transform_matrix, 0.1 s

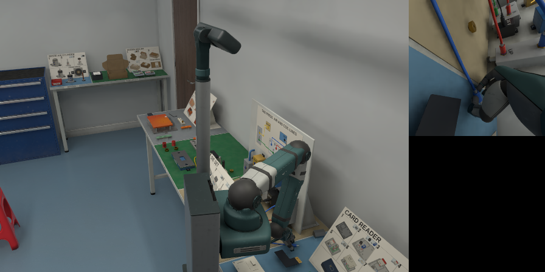R 379 225 849, 47 -16 -87, 34 94 1, 4, tips 17 33 106, 18 60 107, 7 43 74. Base. Camera -225 -975 2063, 13 89 -44, 99 -15 0
matrix: -0.814 0.336 0.474 0.379 0.294 0.942 -0.163 0.225 -0.501 0.007 -0.865 0.849; gripper: 0.004; thumb: 0.017 0.033 0.106; index: 0.018 0.060 0.107; middle: 0.007 0.043 0.074
base: 0.000 0.000 0.000

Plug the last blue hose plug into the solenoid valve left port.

matrix: -0.815 0.335 0.473 0.379 0.291 0.942 -0.165 0.224 -0.501 0.003 -0.866 0.847; gripper: 0.000; thumb: 0.019 0.041 0.102; index: 0.020 0.052 0.103; middle: 0.007 0.043 0.071
